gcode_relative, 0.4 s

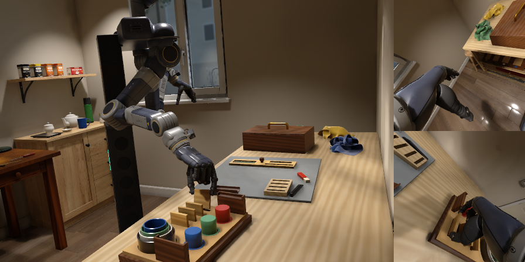R 59 -616 82, -7 -15 -99, 63 -77 8, 33, tips 15 13 124, 16 78 125, 6 45 63, -10 42 56, -22 41 51. L 305 334 265, 0 0 -100, -97 -25 0, 96, tips 15 12 123, 21 -106 124, 4 -106 125, -13 -107 122, -28 -104 102. Base. Camera -220 -1501 432, 29 94 -18, 95 -31 -9

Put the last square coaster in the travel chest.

T1 G91 G1 X-4.8 Y-3.4 Z-3.0 A6.5 B-4.6 C-0.8 S18.1
T1 M100 (thumb) 1.2 -0.5 0.8
T1 M100 (ring) -0.9 0.8 -0.9
T2 G91 G1 X0.1 Y0.3 Z-0.1
